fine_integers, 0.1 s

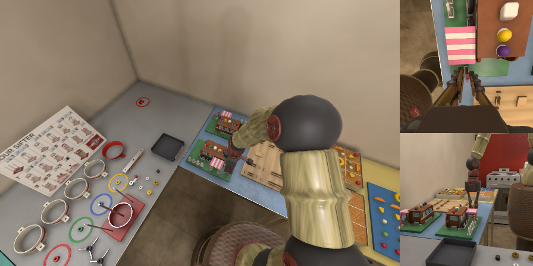R 456 123 66, 0 -1 -100, 97 -25 0, 16. Base. Camera 49 209 935, 58 12 -81, 21 -98 0
45555,12270,6635,24794,19230,-59,1599,0,0,0

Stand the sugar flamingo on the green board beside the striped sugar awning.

45559,12307,6906,24797,19240,-41,1601,11,-1,1
